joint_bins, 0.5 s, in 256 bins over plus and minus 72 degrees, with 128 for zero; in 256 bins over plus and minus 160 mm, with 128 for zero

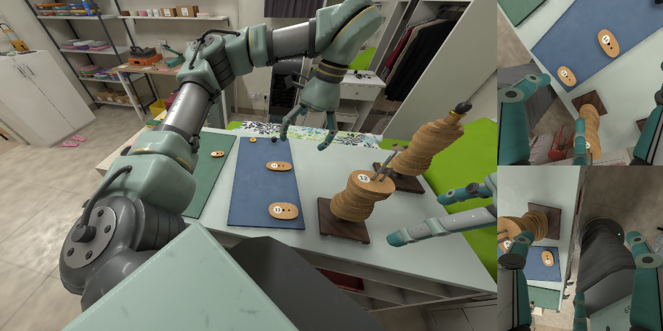R joints 118 32 -83 121 -98 114 43, 354 -99 294, 4 5 -100, -98 -19 -5, 142, tips 0 -82 147, 71 41 147, -71 41 147. L joints 110 36 -89 93 -126 143 35, 473 212 269, -12 10 -99, 85 52 -5, 136, tips 0 112 126, 50 -29 147, -51 -29 147. Torso joints 304. Base. Head 43 45. Camera 85 56 541, 51 48 -71, 68 -73 0

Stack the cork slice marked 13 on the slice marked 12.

116 100 125 127 123 109 87 255 128 128 128 128 128 128 128 128 128 114 147 138 125 114 123 182 245 128 128 128 128 128 128 128 128 128 128 128 128 128 128 128
